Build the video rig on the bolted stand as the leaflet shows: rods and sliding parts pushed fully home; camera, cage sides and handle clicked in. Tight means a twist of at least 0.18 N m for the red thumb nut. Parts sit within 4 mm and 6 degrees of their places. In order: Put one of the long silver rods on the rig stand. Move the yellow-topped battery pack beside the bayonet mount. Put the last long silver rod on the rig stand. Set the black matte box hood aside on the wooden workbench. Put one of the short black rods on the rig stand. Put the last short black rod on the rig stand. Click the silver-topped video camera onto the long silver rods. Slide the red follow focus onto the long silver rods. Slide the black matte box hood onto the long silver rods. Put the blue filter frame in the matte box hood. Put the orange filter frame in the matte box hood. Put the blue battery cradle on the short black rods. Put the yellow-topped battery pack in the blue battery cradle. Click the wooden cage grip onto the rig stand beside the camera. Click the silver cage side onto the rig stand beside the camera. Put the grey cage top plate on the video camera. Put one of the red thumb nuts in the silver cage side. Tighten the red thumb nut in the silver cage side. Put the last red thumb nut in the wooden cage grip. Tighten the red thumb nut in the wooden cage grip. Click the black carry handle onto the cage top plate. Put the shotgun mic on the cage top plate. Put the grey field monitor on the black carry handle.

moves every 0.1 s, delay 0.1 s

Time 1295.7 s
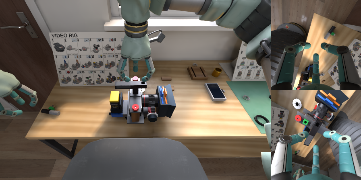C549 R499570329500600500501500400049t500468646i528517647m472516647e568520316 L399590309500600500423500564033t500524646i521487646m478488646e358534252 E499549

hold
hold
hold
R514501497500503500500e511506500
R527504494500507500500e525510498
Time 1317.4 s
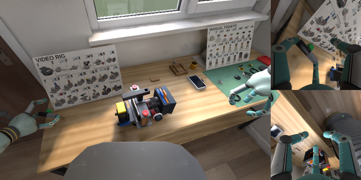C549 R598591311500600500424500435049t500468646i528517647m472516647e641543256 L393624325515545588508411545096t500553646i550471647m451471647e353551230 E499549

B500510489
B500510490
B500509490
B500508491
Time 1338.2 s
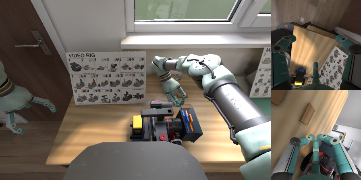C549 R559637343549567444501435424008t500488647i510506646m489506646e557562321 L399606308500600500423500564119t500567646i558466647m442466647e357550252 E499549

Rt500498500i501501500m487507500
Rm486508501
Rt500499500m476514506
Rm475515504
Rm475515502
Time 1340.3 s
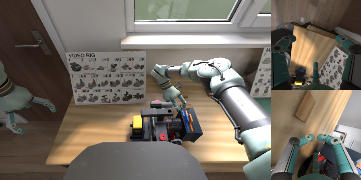C549 R559643335549567444501435424049t500486647i511507646m439535647e565565320 L399606308500600500423500564119t500567646i558466647m442466647e356550252 E499549

hold
R502499496
R503500494
R503500493
R502499493
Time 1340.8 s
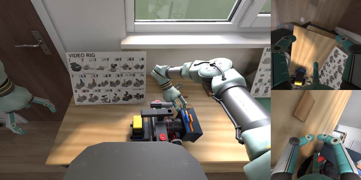C549 R560643334549567444501435424049t500486647i511507646m439535647e566564320 L399606308500600500423500564119t500567646i558466647m442466647e356550252 E499549

R500499494
R500498495
R499499496
R498499497
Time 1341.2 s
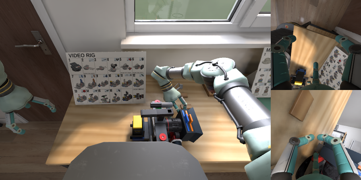C549 R560644333549567444501435424049t500486647i511507646m439535647e567564319 L399606308500600500423500564119t500567646i558466647m442466647e356550252 E499549

R498499498m499501500
R498499498m498503500
R498499498m496504499
R498499498m494505498
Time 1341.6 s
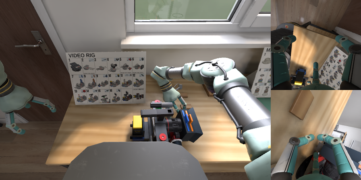C549 R559644332549567444501435424047t500486647i511507646m441534647e567564319 L399606308500600500423500564119t500567646i558466647m442466647e356550252 E499549

Rm491505497
Rm489506496
Rm486506495
Rm484506494
Rm482506494
Rm481506494
Rm480507494
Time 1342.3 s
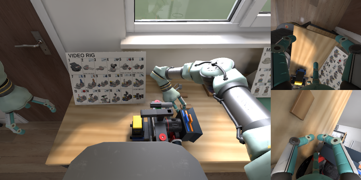C549 R559644333549567444501436424048t500486647i511507646m439535647e566564319 L399606308500600500423500564119t500567646i558466647m442466647e356550251 E499549

hold
hold
R498498501
R498497506m483506493
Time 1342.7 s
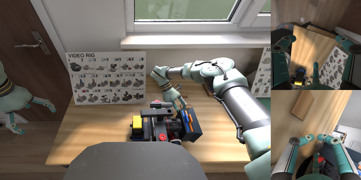C549 R559644333549567444501435424050t500486647i511507646m438536647e566564319 L399606308500600500423500564119t500567646i558466647m442466647e356550251 E499549

R498491514
R499484521m492506494
R502478527m507501501
R502476526m513496504
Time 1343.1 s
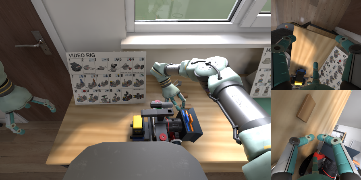C549 R558640339549567444501435424059t500486647i511507646m424541641e563564320 L399606308500600501423500564119t500567646i558466647m442466647e357550252 E499549

R501483517m512495505
R501490507
Rm504498502
Rm502499501
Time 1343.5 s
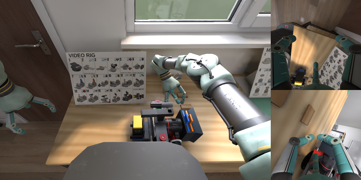C549 R558635345548567444501435424050t500486647i511507646m437536646e556562321 L399606308500600500423500564119t500567646i558466647m442466647e357550252 E499549

R501499498
hold
hold
hold
hold
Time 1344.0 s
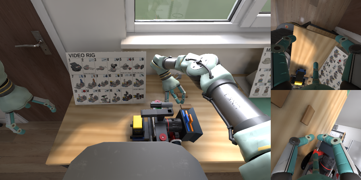C549 R558635345549567444501435424049t500486647i511507646m438535646e556562321 L399606308500600500423500564119t500567646i558466647m442466647e356550252 E499549

hold
hold
R501499497
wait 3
R508498498502501501500t500488500i514508500m526485501
R514498497504502501500t500473500i524514500m527485500
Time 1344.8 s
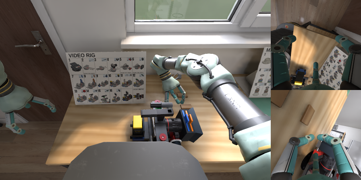C549 R558635344549567444501435424049t500486647i512507646m439535647e556562321 L399606308500600500423500564119t500567646i558466647m442466647e357550252 E499549

R522498497506503502500t500467500i529517500m515492499
R527498496508504502500t500468500i528516500m494503499
R531497497510505502500t500472500i526515500m482510500
R534497497511506502500t500480500i519511500m484509500
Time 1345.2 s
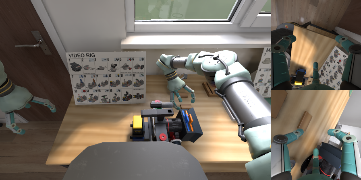C549 R566635344545572447499441419086t500448647i543525647m455526647e566559320 L399606308500600500423500564119t500567646i558466647m442466647e356550252 E499549

R535498497511507502500t500489499
R536498497511507503500e546495486
R537497497511507503500e545496484
R538497496511507503500e544499483
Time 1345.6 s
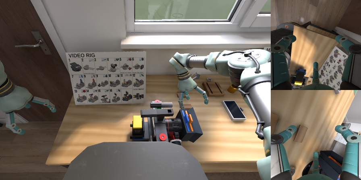C549 R577635344539580454494453412117t500433647i558533647m443533647e583555317 L399606308500600500423500564119t500567646i558466647m442466647e356551252 E499549

R538498496511507503500
R537498496511507503500
R537498497510507503500
R537498497510508503500
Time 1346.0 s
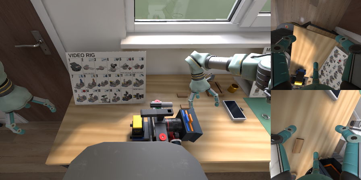C549 R590635343532587462488464407117t500433646i558534647m443533647e599553309 L399605308500600501423500564119t500567646i558466647m442466647e356550252 E499549

R538498497510508504500
R537498497510508504500
R537498497510508504500
R537498496510508504500
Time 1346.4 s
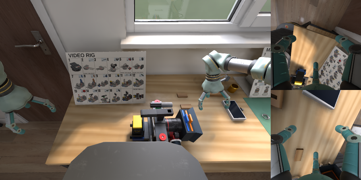C549 R603634343525592470480475405117t500433646i558534647m443533647e612553301 L399605308500600501423500564119t500567646i558466647m442466647e356550252 E499549

R537498496510508504500
R537498497510508505500
R537498497509508505500
R537498497509508505500
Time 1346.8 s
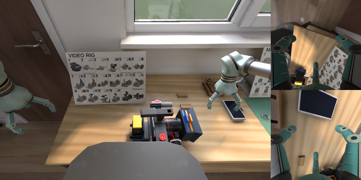C549 R615634343517596480471485405117t500433646i558534647m443533647e621553291 L399605308500600500423500564119t500567646i558466647m442466647e356550252 E499549

R537498497509508505500
R537498497509509505500
R536498497509509505500
R536498497508508505500
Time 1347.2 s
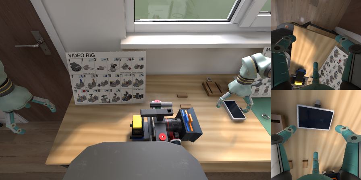C549 R628634342509599488462493408117t500433646i558534647m443533647e628554283 L399605308500600500423500564119t500567646i558466647m442466647e356550252 E499549

R533498497508507505500
R531498497507507505500
R525498497506506504500
R520498498505505504500
